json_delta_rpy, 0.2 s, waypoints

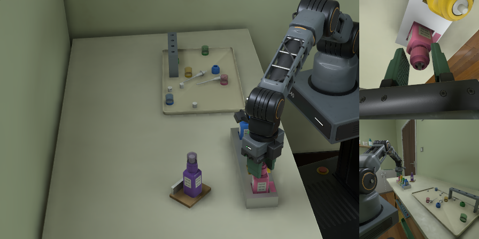R 513 368 107, 0 -1 -100, -94 -33 0, 37. Base. Camera 1086 1373 1082, -27 -76 -58, -93 36 -3

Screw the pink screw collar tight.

{"arm": {"position": {"x": 0.1, "y": 0.0, "z": 0.2}, "rotation": {"roll": 0.1, "pitch": 0.5, "yaw": 27.4}}, "base": {"forward": 0.2, "left": 0.0, "turn_left": 0.0}}
